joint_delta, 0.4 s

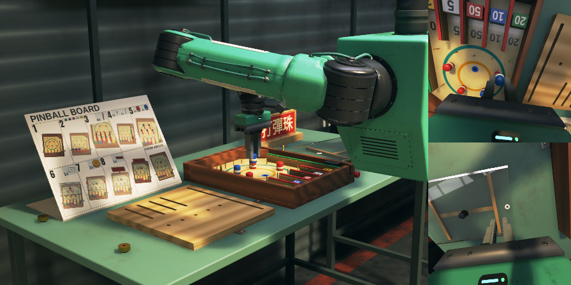R joints 84 72 -87 99 -93 88 -140, 556 -472 99, 0 0 -100, 22 98 0, 14. L joints 101 14 -109 101 98 -73 83, 518 -19 88, -1 1 -100, 2 100 1, 20. Torso joints 604. Base. Camera -505 1270 519, 66 -72 -23, -74 -67 -2

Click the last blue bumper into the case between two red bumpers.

R500500500502500501502500 L450392496381485515498480
